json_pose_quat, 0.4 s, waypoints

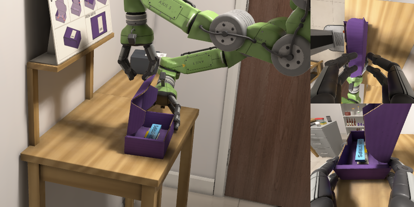R 473 -39 856, 0 91 -42, 100 0 0, 106, tips 19 -61 148, 18 61 148, -18 61 148, -18 -62 148. L 523 34 1026, -10 1 -100, 100 0 -10, 22, tips 19 19 147, 18 -19 146, -18 -19 147, -18 19 147. Base. Camera 246 1451 1498, 15 -92 -36, -98 -18 6
{"right": {"position": [0.473, -0.039, 0.856], "rotation": [0.382, -0.594, -0.595, -0.383], "gripper": 0.106, "thumb": [0.019, -0.061, 0.148], "index": [0.018, 0.061, 0.148], "middle": [-0.018, 0.061, 0.148], "ring": [-0.018, -0.062, 0.148]}, "left": {"position": [0.523, 0.034, 1.026], "rotation": [0.037, -0.706, -0.707, 0.032], "gripper": 0.022, "thumb": [0.019, 0.019, 0.147], "index": [0.018, -0.019, 0.146], "middle": [-0.018, -0.019, 0.147], "ring": [-0.018, 0.019, 0.147]}, "base": [0.000, 0.000, 0.000]}

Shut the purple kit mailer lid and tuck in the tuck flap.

{"right": {"position": [0.473, -0.039, 0.855], "rotation": [0.382, -0.595, -0.595, -0.383], "gripper": 0.091, "thumb": [0.019, -0.040, 0.149], "index": [0.018, 0.026, 0.148], "middle": [-0.018, 0.025, 0.149], "ring": [-0.018, -0.026, 0.150]}, "left": {"position": [0.522, 0.033, 1.025], "rotation": [0.034, -0.706, -0.707, 0.030], "index": [0.018, -0.019, 0.147]}}
